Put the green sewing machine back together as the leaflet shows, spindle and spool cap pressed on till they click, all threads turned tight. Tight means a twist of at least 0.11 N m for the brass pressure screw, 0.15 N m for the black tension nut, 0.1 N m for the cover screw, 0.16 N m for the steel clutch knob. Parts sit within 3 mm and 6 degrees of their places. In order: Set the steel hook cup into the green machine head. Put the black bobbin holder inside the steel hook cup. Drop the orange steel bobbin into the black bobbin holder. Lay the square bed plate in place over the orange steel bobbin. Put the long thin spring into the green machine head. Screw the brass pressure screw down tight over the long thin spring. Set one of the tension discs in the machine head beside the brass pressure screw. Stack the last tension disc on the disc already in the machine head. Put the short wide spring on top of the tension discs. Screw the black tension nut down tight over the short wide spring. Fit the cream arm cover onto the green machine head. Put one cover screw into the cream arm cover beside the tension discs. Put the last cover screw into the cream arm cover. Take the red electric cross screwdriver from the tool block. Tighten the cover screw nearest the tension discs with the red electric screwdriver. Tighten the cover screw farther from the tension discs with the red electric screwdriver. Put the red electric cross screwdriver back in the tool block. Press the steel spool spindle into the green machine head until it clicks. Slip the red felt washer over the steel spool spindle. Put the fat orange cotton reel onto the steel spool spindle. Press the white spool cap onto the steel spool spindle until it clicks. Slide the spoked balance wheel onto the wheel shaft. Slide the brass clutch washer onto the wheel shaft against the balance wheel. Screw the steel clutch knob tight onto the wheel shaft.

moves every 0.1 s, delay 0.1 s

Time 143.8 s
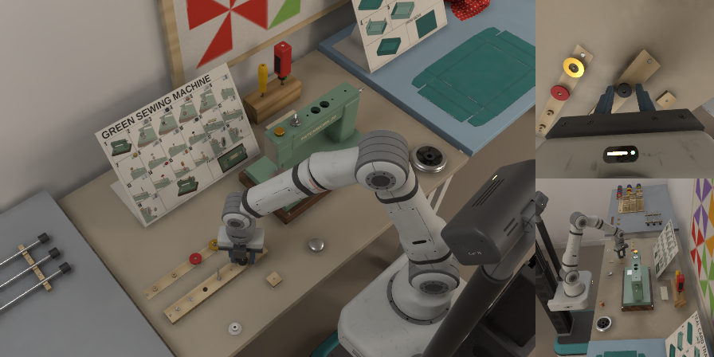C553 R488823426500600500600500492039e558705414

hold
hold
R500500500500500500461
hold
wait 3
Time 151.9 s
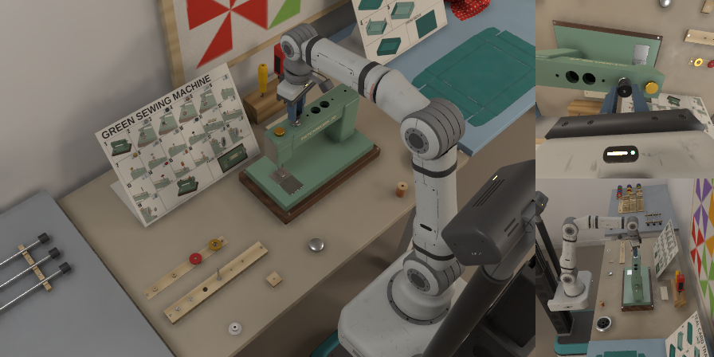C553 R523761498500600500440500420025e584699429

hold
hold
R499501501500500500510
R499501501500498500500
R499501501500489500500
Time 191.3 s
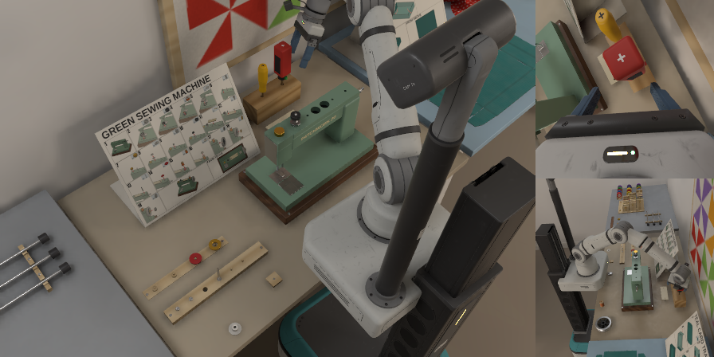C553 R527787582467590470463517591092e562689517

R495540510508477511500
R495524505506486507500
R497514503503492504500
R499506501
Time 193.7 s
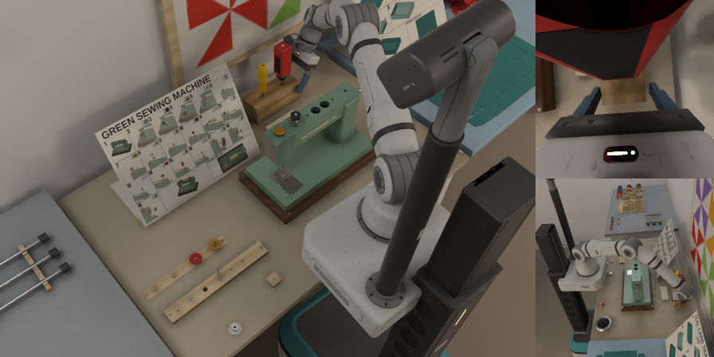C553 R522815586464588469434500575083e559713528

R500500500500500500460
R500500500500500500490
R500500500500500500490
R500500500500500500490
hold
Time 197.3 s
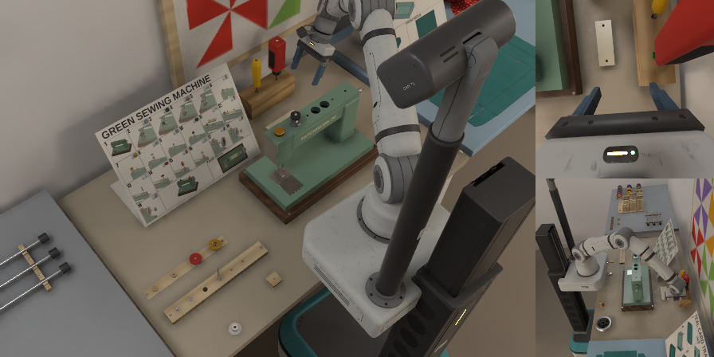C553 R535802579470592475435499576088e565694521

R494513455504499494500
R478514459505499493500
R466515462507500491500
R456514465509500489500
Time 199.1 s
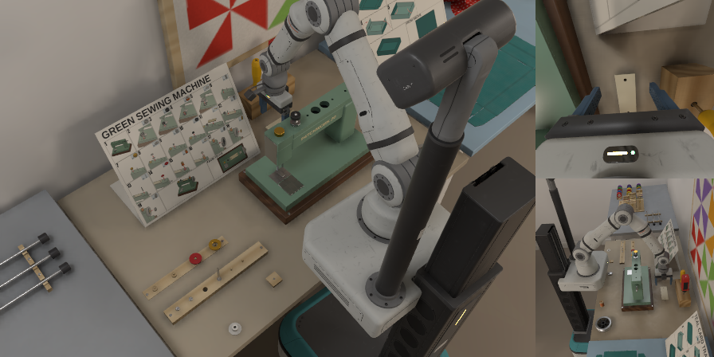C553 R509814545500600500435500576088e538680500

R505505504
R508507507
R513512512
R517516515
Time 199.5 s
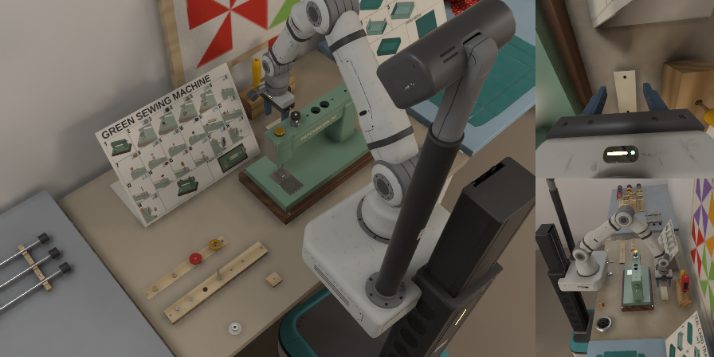C553 R511817547500600500435500576061e538682501

R516519514
R512517510
R506512505500500500500
R502506502
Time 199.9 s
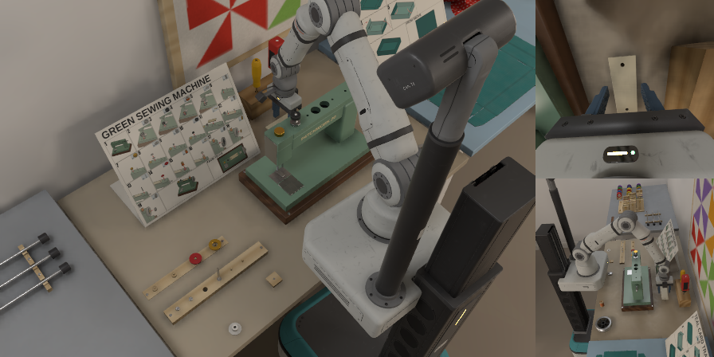C553 R517824553500600500435500576058e540687507

hold
R500500500
R500500500
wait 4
R500500500500500500460
R500500500500500500460
R500500500500500500460
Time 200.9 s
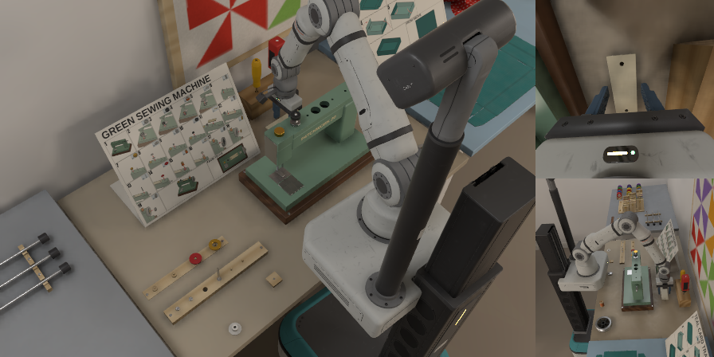C553 R517825553500600500435500576058e540688508

hold
R500500499500500500460
R500500499500500500490
R500500500500500500490
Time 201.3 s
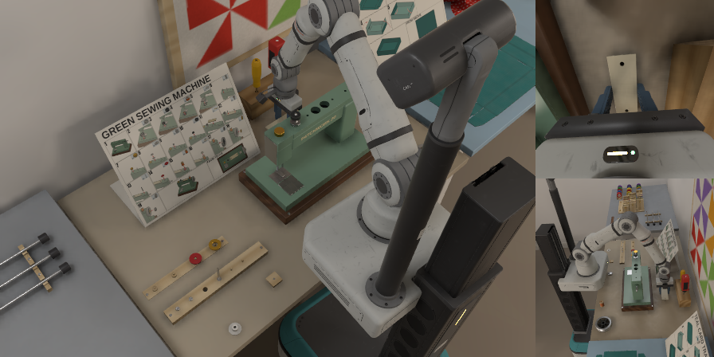C553 R517825553500600500435500576043e540688508

R500500500500500500490
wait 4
R501494500
R501486499
R501472498
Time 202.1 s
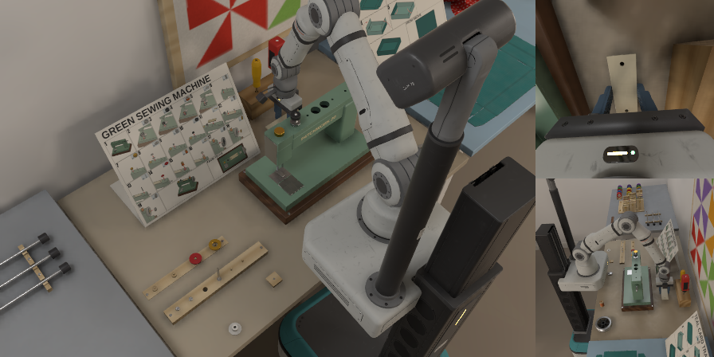C553 R517824553500600500435500576043e540688508

R503460495
R506446490
R510439484
R513436479
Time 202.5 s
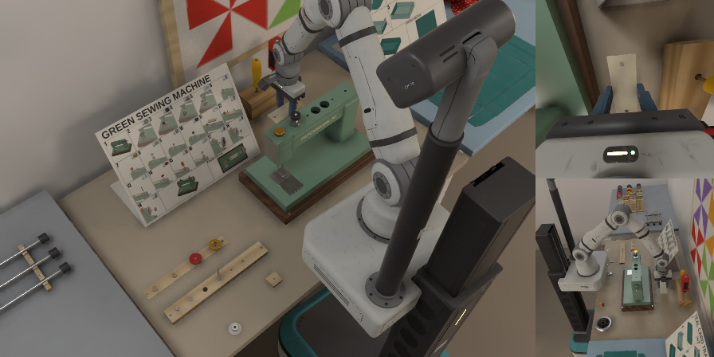C553 R519806550500600500435500576043e545677501

R515437476
R517438474
R518439472
R519441469
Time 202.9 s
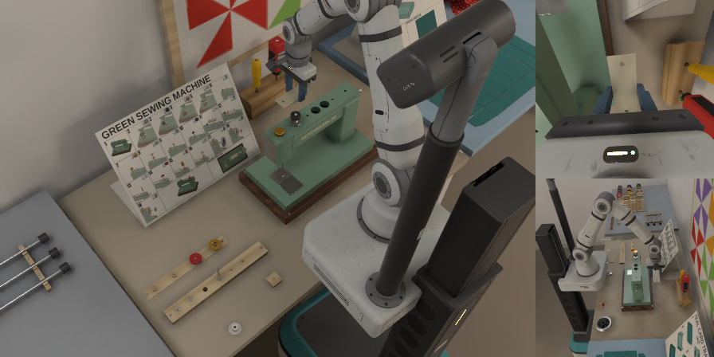C553 R525781540500600501435499576043e555660483

R520444466
R522452463
R525462459
R528477455
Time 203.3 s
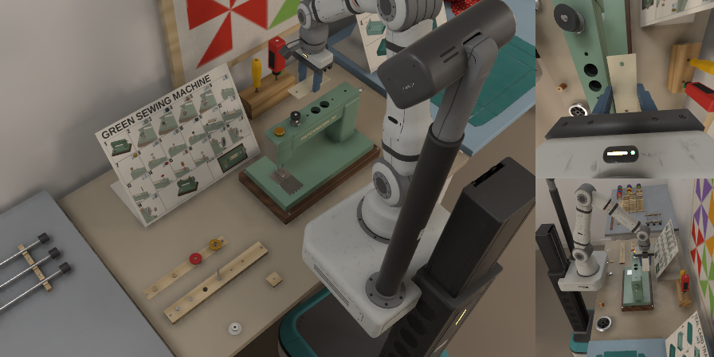C553 R534760526500600501435499576043e567648461

R530489452
R528498456
R523502464
R515503477
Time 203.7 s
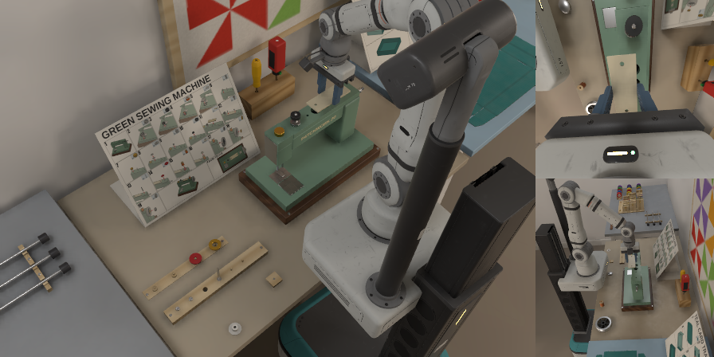C553 R545756508500600501435499576043e577644441

R508501488
R503500495
hold
hold
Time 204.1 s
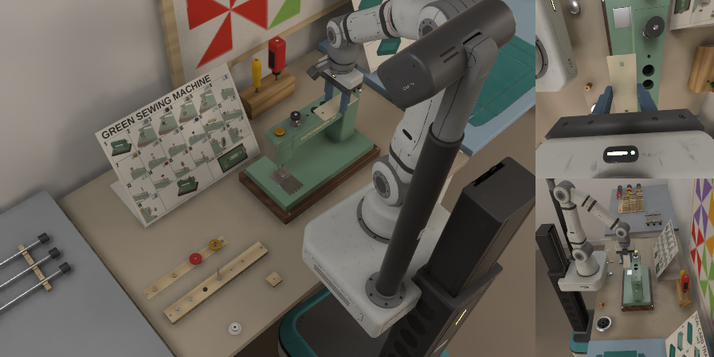C553 R548757503500600500435500576043e580644435

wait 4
R496500505
R492501510
R486503517
R483505521
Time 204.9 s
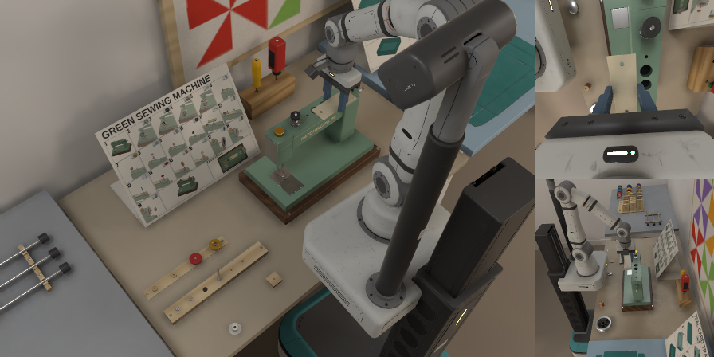C553 R547757505500600500435500576043e579644437

R484506519
R488506515
R493509509
R496512505
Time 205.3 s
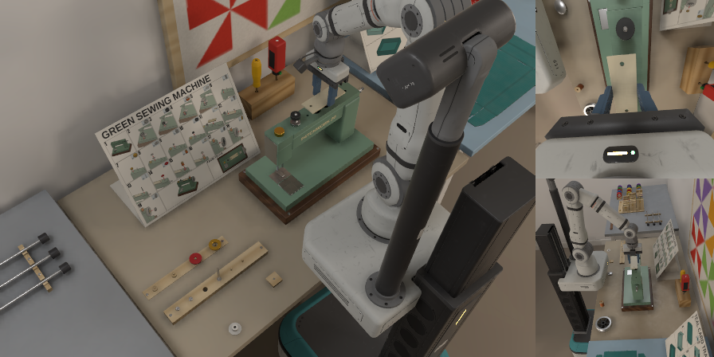C553 R541759512500600500435500576043e574645446

R498512502
R499509500
R500505499
hold
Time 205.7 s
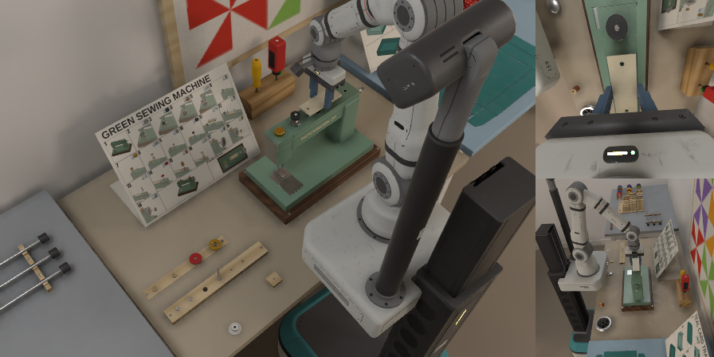C553 R540764514500600500435500576043e572646450

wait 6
R501500500
R501502500
R500504500
R500505500
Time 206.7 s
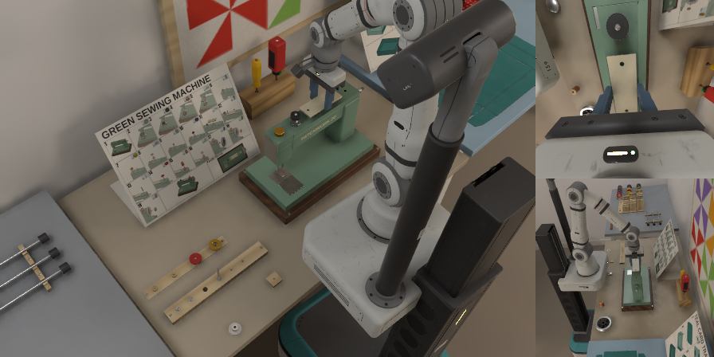C553 R540765513500600500435500576043e572646451

R500504500
R500503500
R500503500
R500503500
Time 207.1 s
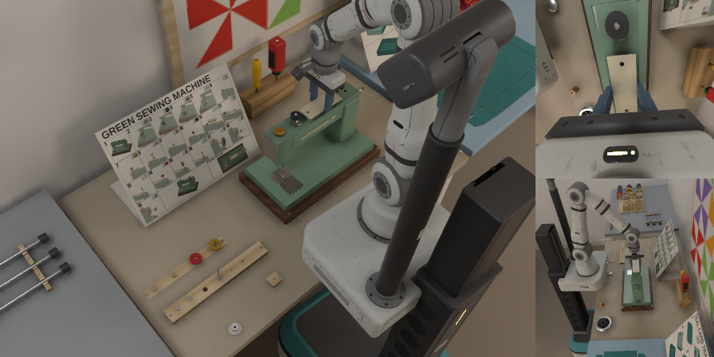C553 R540767514500600500435500576043e571646452

R500503500
R500502500
hold
hold
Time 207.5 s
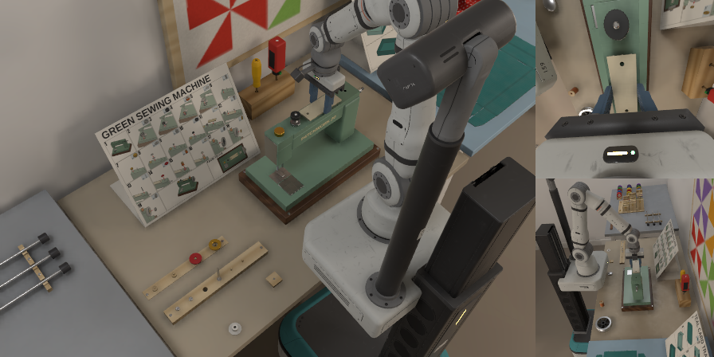C553 R540768514500600500435500576043e571646453

hold
R500500500500500500510
hold
hold
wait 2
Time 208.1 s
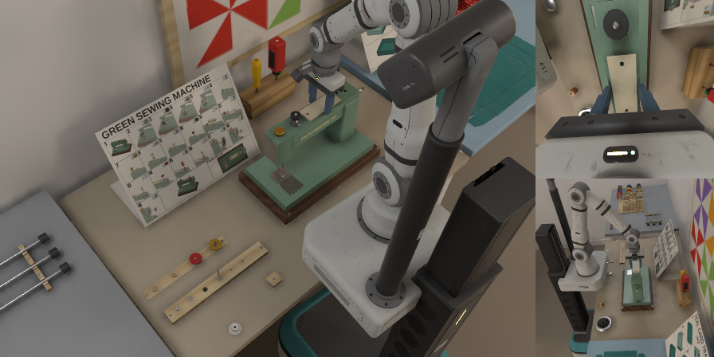C553 R540768514500600500435500576053e571646453

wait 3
R500494500
R500487499
R497481498500503500500
R493479494500507500500
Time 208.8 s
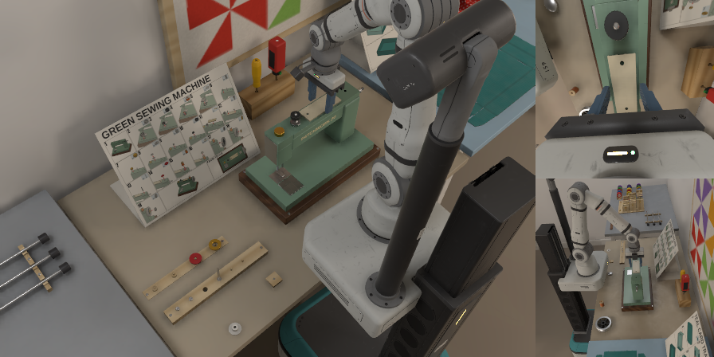C553 R540766514500600500435500576053e571646451

R482478486500511500500
R471478477500515500500
R461483467500518500500
R456490461500519500500
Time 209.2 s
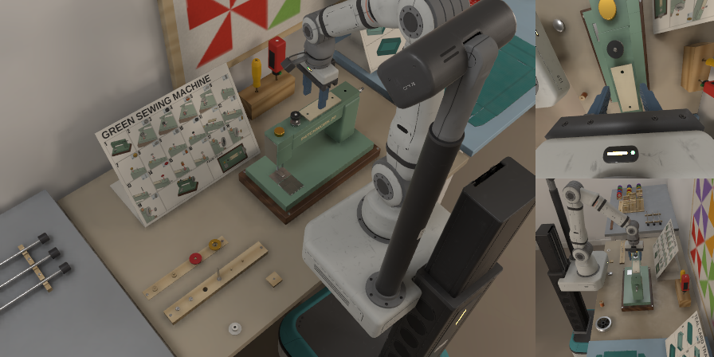C553 R533757508500600500446500584053e574645444

R454499457500520500500
R453506455500520500500
R455513453499520500500
R456517453499519501500
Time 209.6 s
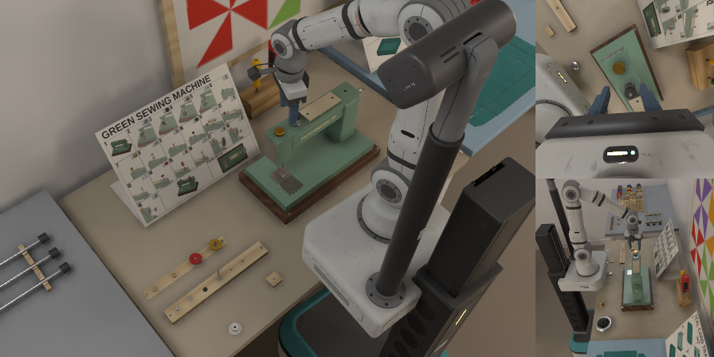C553 R515755491501600501471499596053e573645441

R459522452499519501500
R460525452500519501500
R462529452500519500500
R463531453499518501500
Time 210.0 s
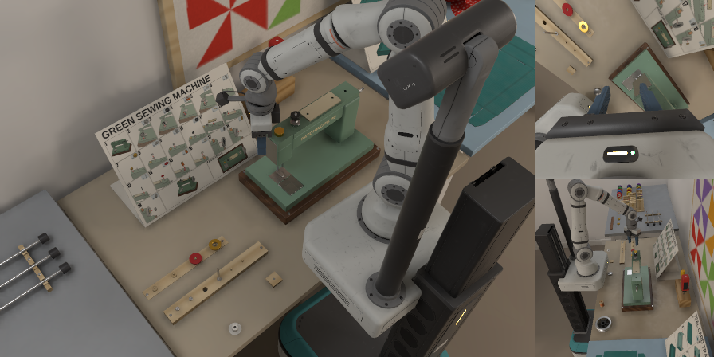C553 R498763472501600501498499600053e563646443

R465534453499518501500
R466534453500518501500
R466535453500518501500
R466536453499517501500
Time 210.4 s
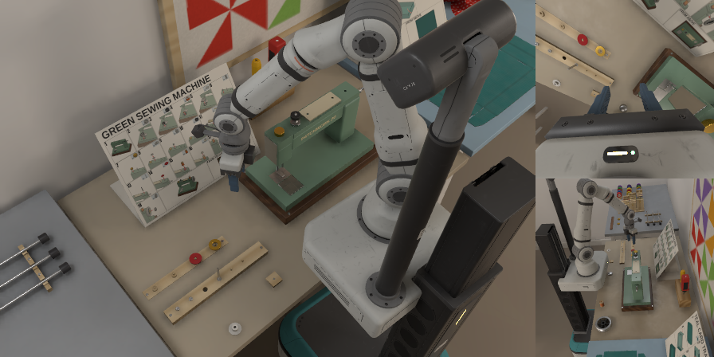C553 R483776453501600501523499597053e546650441

R466537454499517501500
R466537454500518500500
R466536454500518500500
R466536454499518501500
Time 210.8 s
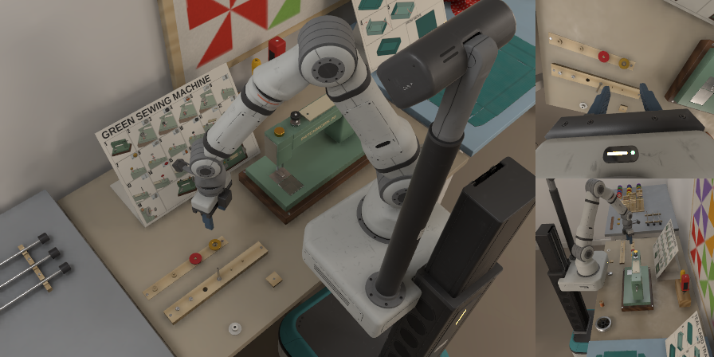C553 R470791434501600501546499589053e527659434

R465536454499518501500
R466535456500517501500
R471530462500515501500
R478523471500511501500
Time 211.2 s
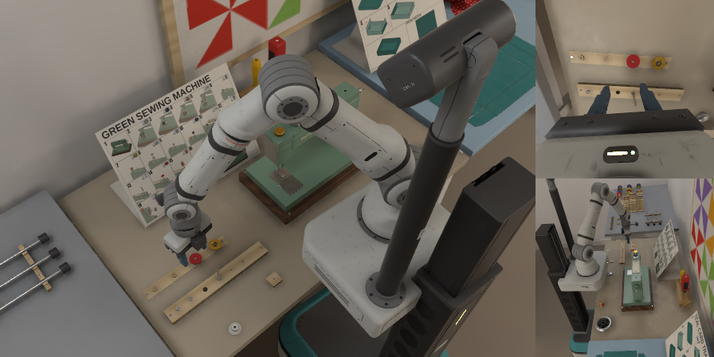C553 R456805416501600500567499574053e511672424

R486515482499508501500
R492509489499504500500
R496504495
hold
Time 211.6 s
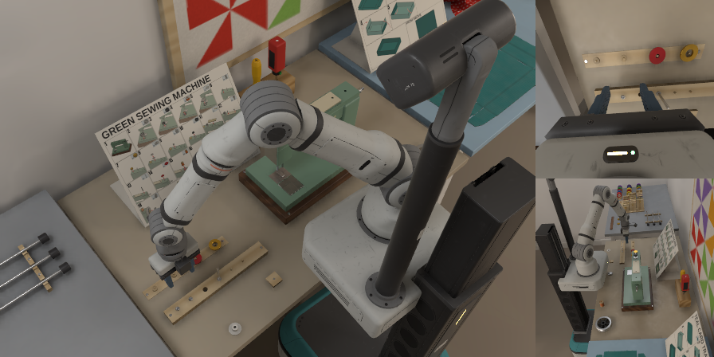C553 R449811407500600500575500566053e505680419

hold
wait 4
R501501500500501500470
R502502498
R504504495
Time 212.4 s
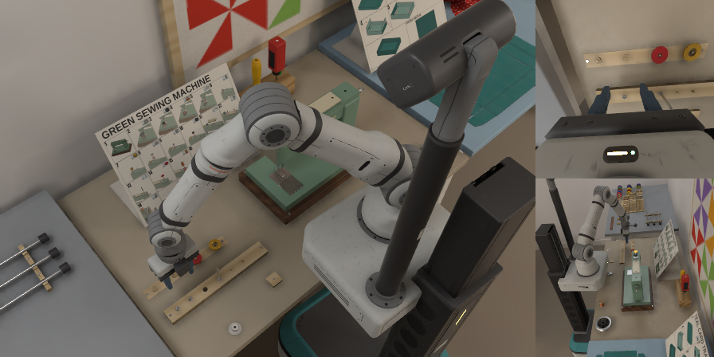C553 R449812407500600500576500565053e505680418

R506507491
R510513486
R513517482
R513519483
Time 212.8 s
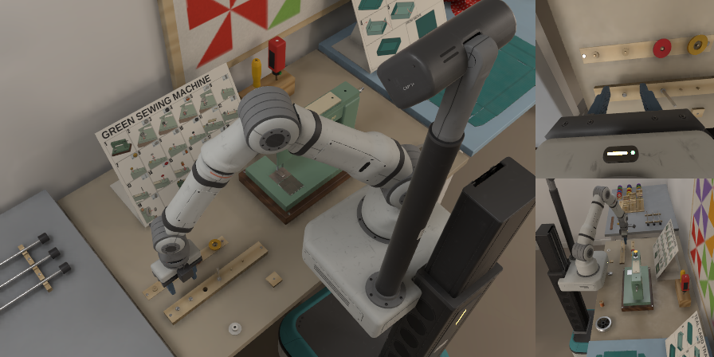C553 R451815403500600500576500565050e504681416

R509518488
R505513494
R502507497
R501503499
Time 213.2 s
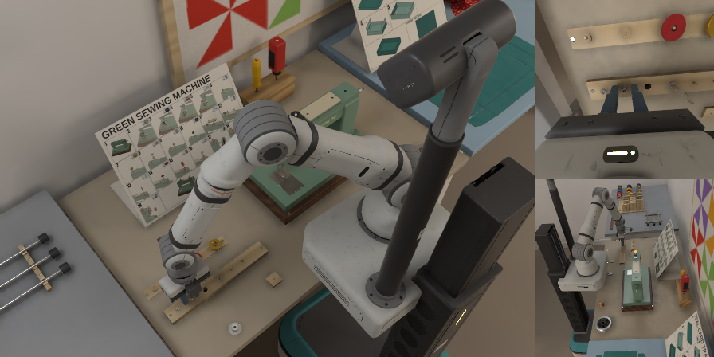C553 R455822398500600500576500565023e503685412

hold
hold
hold
hold
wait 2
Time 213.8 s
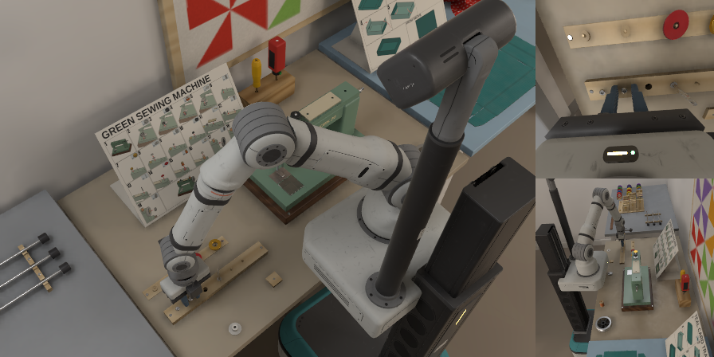C553 R455823398500600500576500565023e502686412

R500499500500500500477
hold
hold
hold
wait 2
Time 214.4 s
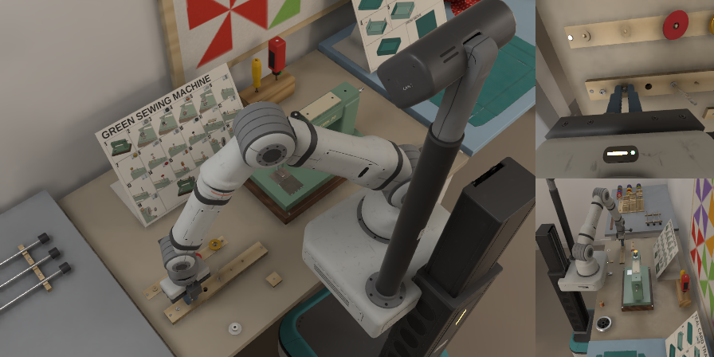C553 R455823398500600500576500565010e502685412

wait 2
R500491500
R500481501
R503475503
R507476508
